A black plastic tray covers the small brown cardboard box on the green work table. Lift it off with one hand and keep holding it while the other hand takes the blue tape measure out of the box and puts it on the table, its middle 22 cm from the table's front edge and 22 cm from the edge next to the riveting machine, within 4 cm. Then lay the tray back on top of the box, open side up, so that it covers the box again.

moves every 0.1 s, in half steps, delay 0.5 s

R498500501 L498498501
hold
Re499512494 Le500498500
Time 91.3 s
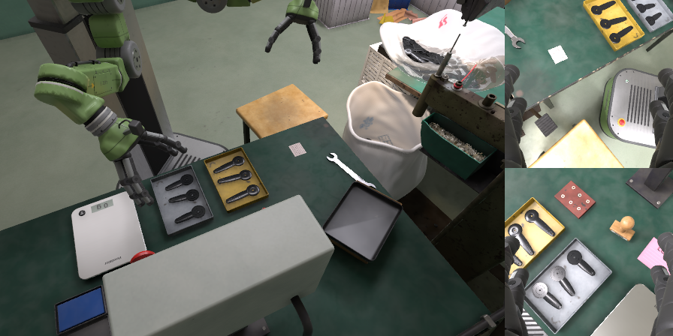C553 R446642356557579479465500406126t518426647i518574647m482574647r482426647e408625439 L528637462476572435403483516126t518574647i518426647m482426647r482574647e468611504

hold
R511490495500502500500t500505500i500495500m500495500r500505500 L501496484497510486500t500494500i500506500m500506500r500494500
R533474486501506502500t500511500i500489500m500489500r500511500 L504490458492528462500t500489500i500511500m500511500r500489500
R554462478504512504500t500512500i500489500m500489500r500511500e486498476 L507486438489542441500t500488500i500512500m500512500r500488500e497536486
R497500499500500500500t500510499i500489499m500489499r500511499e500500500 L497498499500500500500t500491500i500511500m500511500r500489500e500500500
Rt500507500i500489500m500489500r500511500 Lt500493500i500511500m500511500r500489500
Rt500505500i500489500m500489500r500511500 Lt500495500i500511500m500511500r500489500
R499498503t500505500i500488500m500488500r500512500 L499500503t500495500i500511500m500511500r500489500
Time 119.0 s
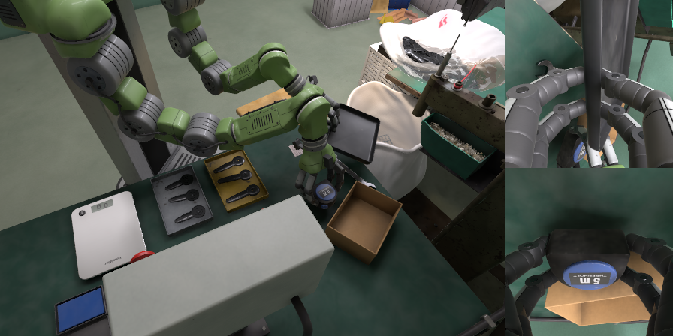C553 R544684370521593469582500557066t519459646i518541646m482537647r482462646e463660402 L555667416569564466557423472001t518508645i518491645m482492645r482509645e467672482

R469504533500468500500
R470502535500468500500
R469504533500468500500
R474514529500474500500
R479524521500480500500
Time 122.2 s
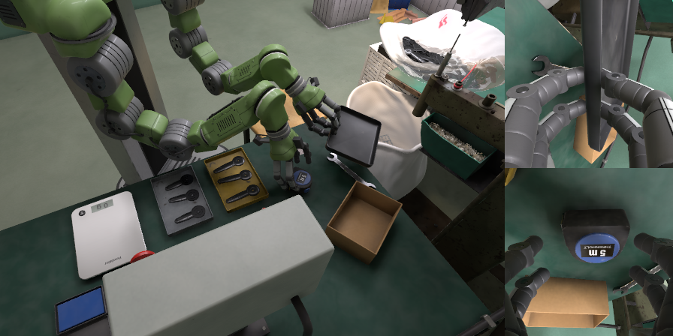C553 R527681383536592484542499591086t519449647i518551647m482551647r482449647e444669405 L555667412568564465557423471001t518508645i518491645m482492645r482509645e469671479

R439470432500516491500 L496496402496514497500
R447474443499514494500 L498496405497512499500
R463482460500510496500 L499506416497510499500
R482490482499506498500 L498526438497508499500
L497542463497506499500
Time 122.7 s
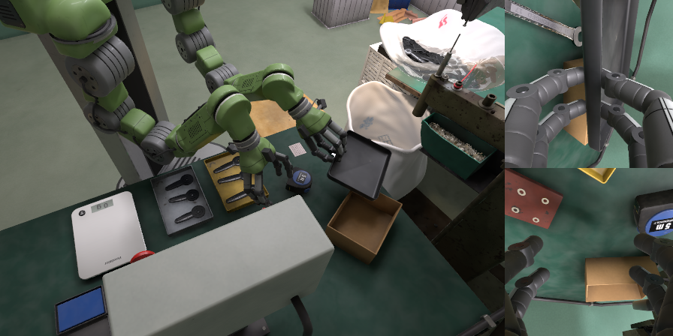C553 R509670363540589478556495583086t519449647i518551647m482551647r482449647e433667401 L555667386565564458554423466001t518508645i518491645m482492645r482509645e474665466

R500498504 L498546487
L497542499
L499534503t500489495i500516493
L499522503
L499512503
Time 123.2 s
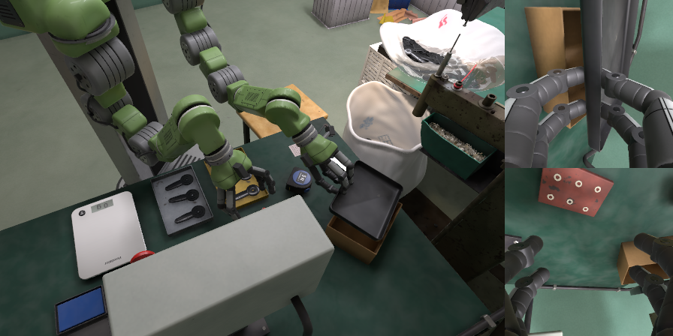C553 R497665350543587474564491576086t519449647i518551647m482551647r482449647e427665399 L554670362561562451550422462001t518508645i518491645m482492645r482509645e477658454

Li500518491
hold
hold
Lt500495498i500509496m500510495r500494498
Lt500499500i500501500m500501500r500499500
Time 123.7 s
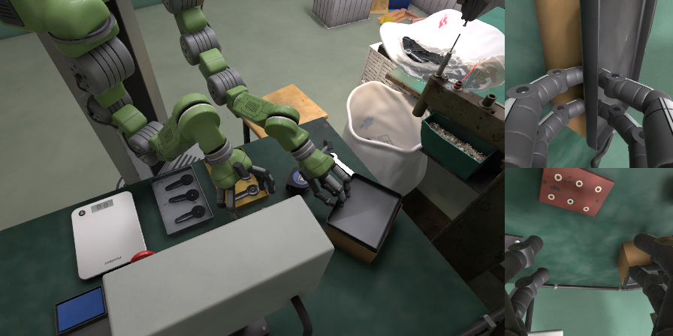C553 R497665350543587474564491576086t519449647i518551647m482551647r482449647e427665399 L554679360561561449548421463002t518508645i518490646m482490646r482510645e476662455

Lt500501500i500499500m500499500r500501500
L501502502t500502500i500498500m500498500r500502500
Li500498499m500498499r500503500
Lt500503500i500497499m500497499r500504500
Lt500510501i500491500m500491500r500511501
Lt500515501i500489501m500489500r500512501
Lt500516501r500509501
Lt500507501
Lt500500501
hold
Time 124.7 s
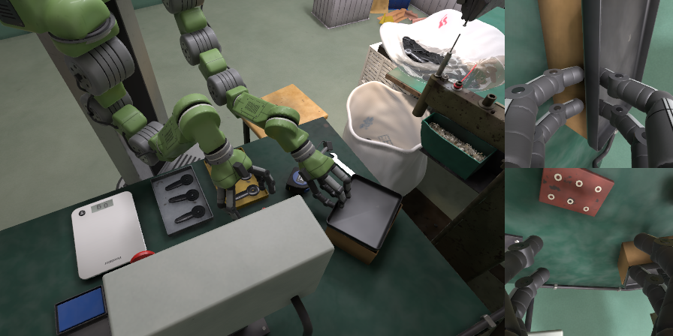C553 R497665350543587474564491576086t519449647i518551647m482551647r482449647e427665399 L554680360561561449549421462009t518512645i518487645m482487646r482513645e476662455

L496490504i500499500
L492478506t500499500
L484466512
L475456521
L468450529
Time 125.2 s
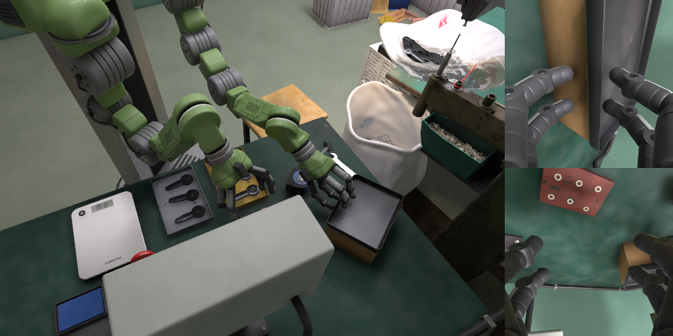C553 R497665350543587474564491576086t519449647i518551647m482551647r482449647e427665399 L554680360560562449549421462033t518526647i518477646m482476646r482523646e476662455

L459446534
L456442537
L456440537
L462444532
L469456524
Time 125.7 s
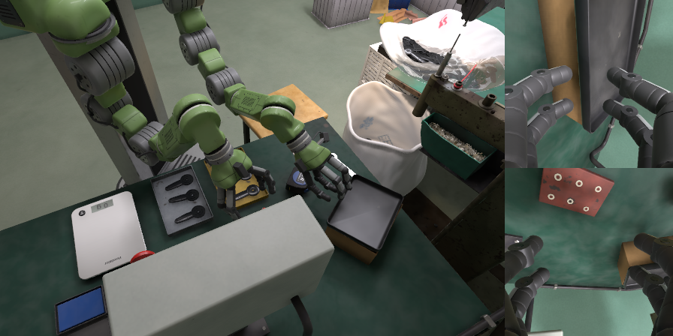C553 R497665350543587474564491576086t519449647i518551647m482551647r482449647e427665399 L550672364560561449549421463032t518524647i518476646m482476646r482523646e475662456

L479470517
hold
hold
hold
L499498503
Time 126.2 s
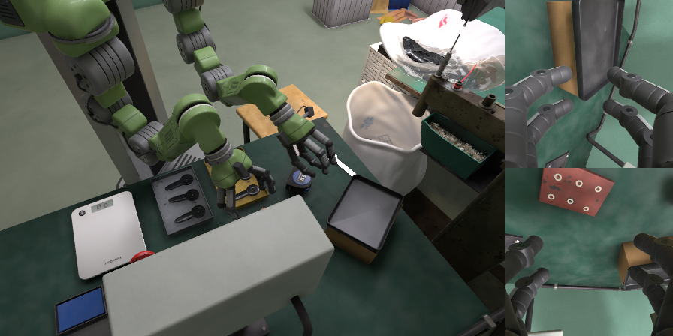C553 R497665350543587474564491576086t519449647i518551647m482551647r482449647e427665399 L540658373561561449549421463032t518524647i518476646m482476646r482523646e470662460

hold
hold
hold
hold
hold
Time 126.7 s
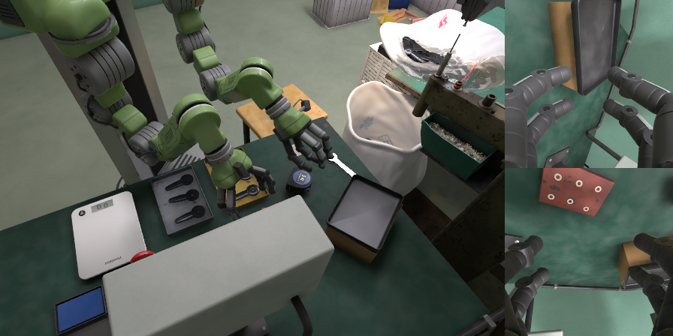C553 R497665350543587474564491576086t519449647i518551647m482551647r482449647e427665399 L538655374560562449549421462032t518524647i518476646m482476646r482523646e469662460

hold
hold
hold
hold
hold
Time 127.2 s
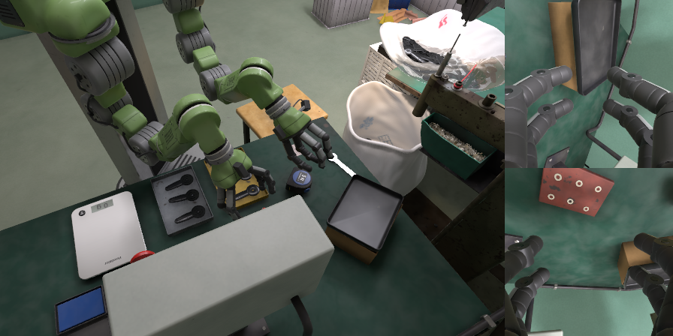C553 R497665350543587474564491576086t519449647i518551647m482551647r482449647e427665399 L538655374560562449549421462032t518524647i518476646m482476646r482523646e469662460

done
